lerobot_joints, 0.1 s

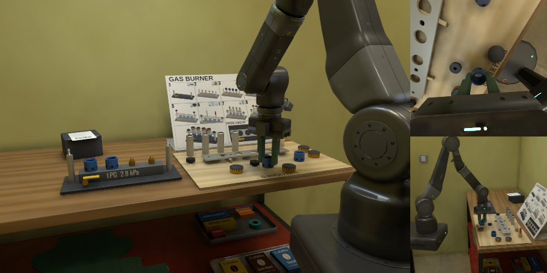R joints -26 33 109 0 38 72, 427 109 46, 0 0 -100, -72 -70 0, 31. Torso joints 435. Base. Camera -409 337 325, 97 -6 -24, -6 -100 -1
{"j1.pos": -26.4, "j2.pos": 33.1, "j3.pos": 108.6, "j4.pos": -0.2, "j5.pos": 38.3, "j6.pos": 72.2, "grip.pos": 28, "t1.pos": 435.4, "forward.pos": 0.0, "left.pos": 0.0, "turn_left.pos": 0.0}

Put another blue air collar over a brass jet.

{"j1.pos": -28.7, "j2.pos": 30.9, "j3.pos": 107.6, "j4.pos": -0.1, "j5.pos": 41.6, "j6.pos": 74.5, "grip.pos": 0, "t1.pos": 435.4, "forward.pos": 0.0, "left.pos": -0.1, "turn_left.pos": 0.0}
